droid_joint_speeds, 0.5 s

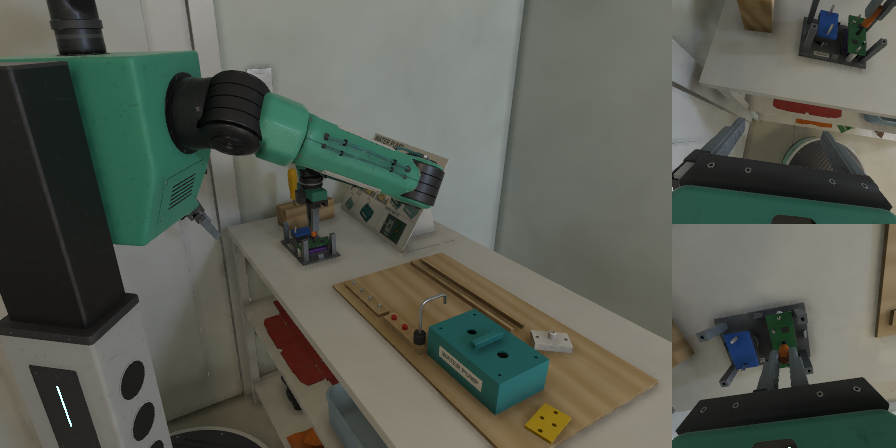R joints 47 51 -65 112 -117 90 -74, 501 -259 95, -1 0 -100, -78 -62 0, 15. L joints 14 23 -43 124 27 -84 3, 449 35 96, 33 -41 -85, -78 -62 0, 110. Torso joints 706. Base. Camera -644 -571 610, 90 19 -40, 20 -98 -3

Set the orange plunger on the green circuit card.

[-0.02, -0.01, -0.01, -0.02, -0.02, -0.03, -0.01, 1.00, 0.00, 0.00, 0.00, 0.00, 0.00, 0.00, 0.00, 0.00, 0.000, 0.000, 0.000, 0.000]
